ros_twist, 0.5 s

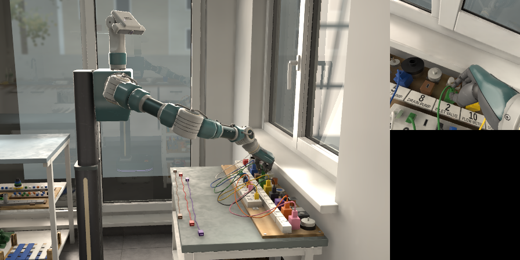R 692 -116 891, 3 32 -95, 100 -8 1, 4, tips 13 33 125, 16 59 126, 7 45 63, -10 43 56, -22 42 51. Base. Camera 187 -1806 1434, 11 97 -20, 99 -11 1

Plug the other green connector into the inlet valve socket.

twist: {linear: {x: 0.000, y: -0.001, z: -0.011}, angular: {x: -0.28, y: 0.02, z: 0.02}}
gripper: {position: 0.000}
thumb: {thumb_x: 0.002, thumb_y: 0.001, thumb_z: 0.000}
index: {index_x: 0.002, index_y: -0.001, index_z: -0.002}
middle: {middle_x: 0.000, middle_y: 0.000, middle_z: 0.000}
ring: {ring_x: 0.000, ring_y: 0.000, ring_z: 0.000}
little: {little_x: 0.000, little_y: 0.000, little_z: 0.000}
cmd_vel: {linear: {x: 0.000, y: 0.000}, angular: {z: 0.000}}
